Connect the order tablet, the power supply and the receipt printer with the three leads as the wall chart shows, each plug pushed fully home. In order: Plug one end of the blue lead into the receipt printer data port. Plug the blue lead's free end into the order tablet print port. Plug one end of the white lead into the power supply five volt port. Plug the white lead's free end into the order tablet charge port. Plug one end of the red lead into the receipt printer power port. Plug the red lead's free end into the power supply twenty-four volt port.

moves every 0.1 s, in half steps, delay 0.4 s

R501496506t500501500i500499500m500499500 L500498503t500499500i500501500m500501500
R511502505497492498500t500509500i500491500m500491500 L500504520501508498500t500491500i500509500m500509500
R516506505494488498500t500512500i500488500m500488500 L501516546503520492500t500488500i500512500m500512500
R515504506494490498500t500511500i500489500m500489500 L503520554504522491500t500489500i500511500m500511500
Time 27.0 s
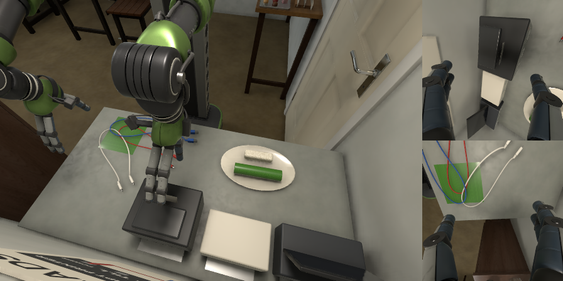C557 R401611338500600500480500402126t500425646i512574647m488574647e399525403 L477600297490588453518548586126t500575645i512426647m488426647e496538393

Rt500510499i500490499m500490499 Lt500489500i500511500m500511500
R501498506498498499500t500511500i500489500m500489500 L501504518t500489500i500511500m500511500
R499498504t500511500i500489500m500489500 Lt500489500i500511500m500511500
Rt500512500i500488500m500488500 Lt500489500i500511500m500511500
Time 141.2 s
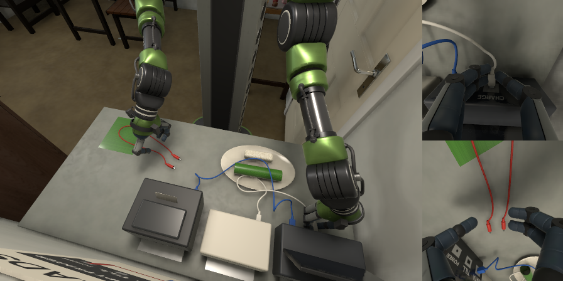C557 R453642342500600500556500583046t500468630i512531631m488531631e451562438 L573647279496600492596502471006t500512646i512490647m488488647e553558368

L498498489502508501500t500483492i500514494m500514495
L498498486502510501500m500514494
L496496482502508501500
L494496478502508501500
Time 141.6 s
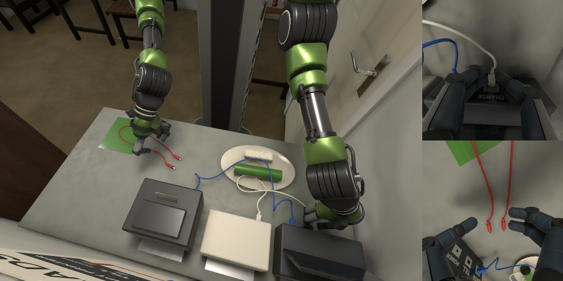C557 R453642342500600500556500583046t500468630i512531631m488531631e451562438 L573647279496600492596502471006t500512646i512490647m488488647e553558368

L493494475502506501500
hold
hold
L499494494497502500500
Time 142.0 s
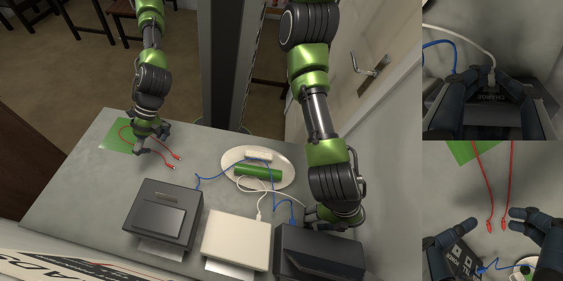C557 R453642342500600500556500583046t500468630i512531631m488531631e451562438 L573647278495600494594503467006t500511645i512489648m488488647e554557367

L499494502
L500494503
L499496502
hold
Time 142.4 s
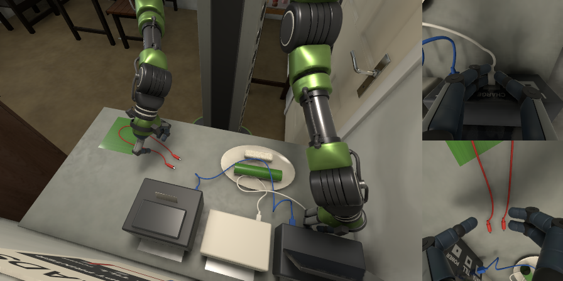C557 R453642342500600500556500583046t500468630i512531631m488531631e451562438 L572647277495600496594504465005t500510645i512489648m488488647e554556364

hold
L500498500
L503498500t500489494i500509495m500509496
Lt500500498i500499498m500500499
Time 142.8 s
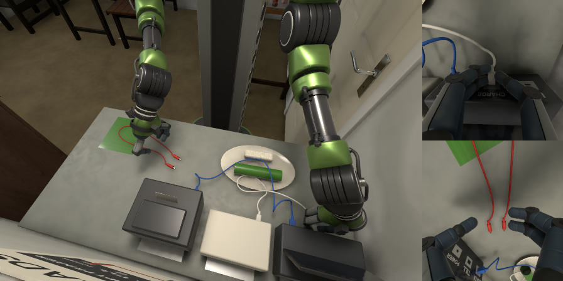C557 R453642341500600500556500583046t500468630i512531631m488531631e450562438 L572647277494600496593504464005t500511645i512489648m488488647e554557366

L502498501498498499500t500508500i500493499m500494500
L500496503497490498500t500509501i500492500m500494500
L498496506495482496500t500509501i500492500m500494500
L497496510494476498500t500504500i500496500m500497500
L497496510494476498500t500501500i500499500m500499500
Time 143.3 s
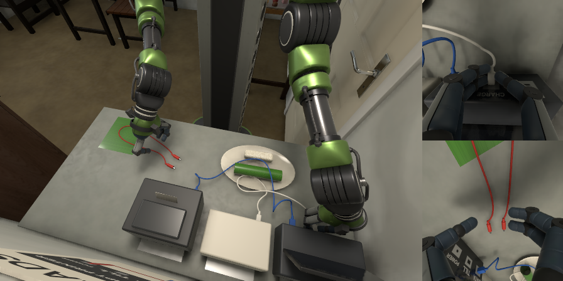C557 R453642342500600500556500583046t500468630i512531631m488531631e450562438 L573647277494600495593504464008t500512645i512488647m488486647e554557366

L499496509497482498500i500501500
Lm500501500
hold
L499498502t500496500i500504500m500504500
